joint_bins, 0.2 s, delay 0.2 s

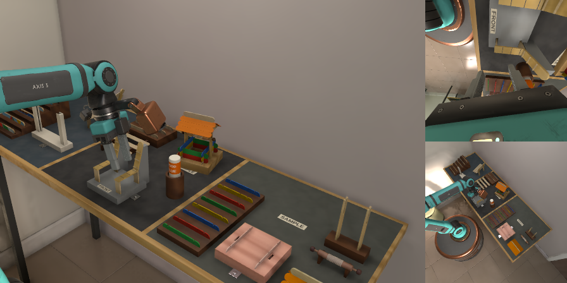R joints -15 -23 125 -19 82 81, 410 17 129, 4 -32 -95, 90 43 -11, 52. Camera -119 -835 735, 63 61 -48, 71 -70 4

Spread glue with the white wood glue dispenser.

148 141 115 146 126 94 121
